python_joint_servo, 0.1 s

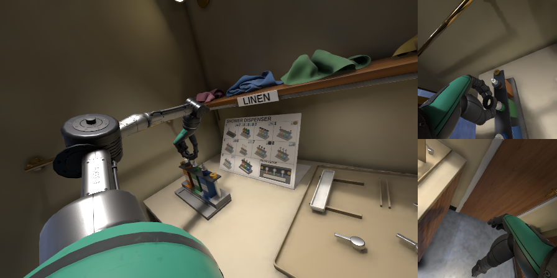R joints 37 54 -10 144 47 -101 46, 448 -217 94, 0 0 -100, 100 1 0, 96, tips 15 -12 123, 21 106 124, 4 106 125, -13 107 122, -28 104 102. L joints 35 123 -32 79 87 -93 101, 307 736 206, 1 -1 -100, 60 -80 1, 27, tips 16 -26 124, 24 -67 125, 7 -68 125, -11 -42 56, -22 -42 51. Torso joints 123. Base. Head 67 9. Camera 176 86 439, 32 91 -27, 88 -39 -27
right.servo_j([0.642, 0.946, -0.171, 2.508, 0.818, -1.767, 0.809])
right.gripper.move(0.096)
right.move_thumb(0.015, -0.012, 0.123)
right.move_index(0.021, 0.106, 0.124)
right.move_middle(0.004, 0.106, 0.125)
right.move_ring(-0.013, 0.107, 0.122)
right.move_little(-0.028, 0.104, 0.102)
left.servo_j([0.611, 2.140, -0.563, 1.373, 1.515, -1.620, 1.755])
left.gripper.move(0.027)
left.move_thumb(0.016, -0.026, 0.124)
left.move_index(0.024, -0.067, 0.125)
left.move_middle(0.007, -0.068, 0.125)
left.move_ring(-0.011, -0.042, 0.056)
left.move_little(-0.022, -0.042, 0.051)
torso.move(0.123)
base.move(0.000, 0.000, 0.000)
head.move(1.169, 0.166)

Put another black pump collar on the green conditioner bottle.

left.servo_j([0.611, 2.137, -0.566, 1.375, 1.513, -1.618, 1.758])
left.gripper.move(0.012)
left.move_thumb(0.017, -0.043, 0.119)
left.move_index(0.023, -0.059, 0.123)
left.move_middle(0.006, -0.061, 0.122)
head.move(1.168, 0.166)
